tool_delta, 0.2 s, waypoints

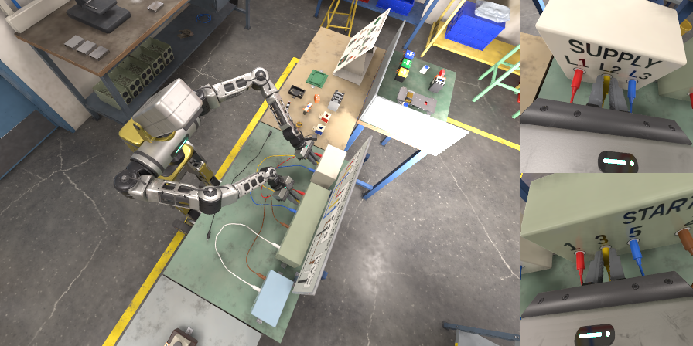R 229 1090 382, 69 63 -35, -45 0 -89, 12. L 340 1087 595, 69 63 -36, -46 0 -89, 12. Base. Camera 1154, 5 90 43, 100 -5 0

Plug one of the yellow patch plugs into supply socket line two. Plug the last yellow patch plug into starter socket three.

R509501512500502500488 L508500510500502500488 B500500500
